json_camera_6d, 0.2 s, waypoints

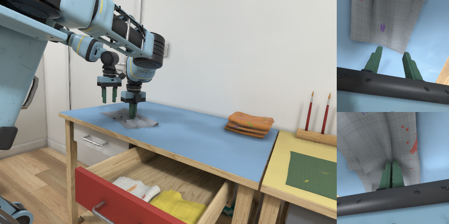R -174 20 985, -9 97 23, 76 -8 65, 2. L -301 -60 1033, -9 97 24, -69 11 -71, 44. Base. Camera 1058, 9 -97 -23
{"right": {"position": [-0.174, 0.020, 0.985], "rotation": [-0.649, -0.235, 0.724, 0.755, -0.084, 0.650], "gripper": 0.002}, "left": {"position": [-0.301, -0.060, 1.033], "rotation": [0.716, 0.225, -0.661, -0.693, 0.112, -0.712], "gripper": 0.044}, "base": [0.000, 0.000, 0.000]}

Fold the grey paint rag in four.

{"right": {"position": [-0.173, 0.014, 0.984], "rotation": [-0.649, -0.236, 0.723, 0.755, -0.086, 0.650], "gripper": 0.000}, "left": {"position": [-0.301, -0.059, 1.034], "rotation": [0.716, 0.225, -0.661, -0.693, 0.112, -0.713], "gripper": 0.044}, "base": [0.000, 0.000, 0.000]}
